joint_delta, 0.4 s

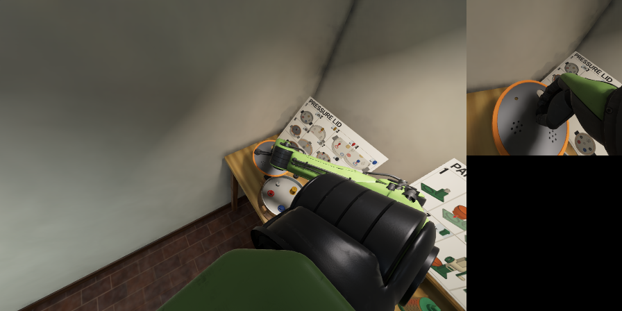R joints -25 52 113 -72 94, 370 -471 162, 16 -8 -98, 46 -88 14, 15, tips 15 27 124, 24 56 125, 5 57 125, -11 43 56. Torso joints 907. Base. Head -37 54. Camera 109 -45 812, 46 -35 -81, -61 -80 0

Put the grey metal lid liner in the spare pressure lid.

R479488554356657485t502520494i497490496m500490495r500500500
